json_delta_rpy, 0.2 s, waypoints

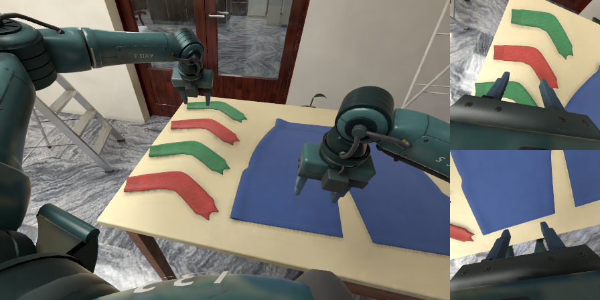R 414 -43 288, 9 1 -100, 15 -99 0, 63. L 609 361 317, 38 20 -90, 37 -93 -5, 63. Base. Head 24 43. Camera 105 34 646, 67 30 -68, 41 -91 0

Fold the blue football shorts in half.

{"right": {"position": {"x": -8.3, "y": 43.5, "z": -13.0}, "rotation": {"roll": -0.7, "pitch": 0.3, "yaw": 1.0}, "grip": 0.54}, "left": {"position": {"x": 6.1, "y": 26.7, "z": -7.3}, "rotation": {"roll": 0.2, "pitch": -3.2, "yaw": 3.0}, "grip": 0.54}, "base": {"forward": 0.1, "left": -0.1, "turn_left": 0.0}}
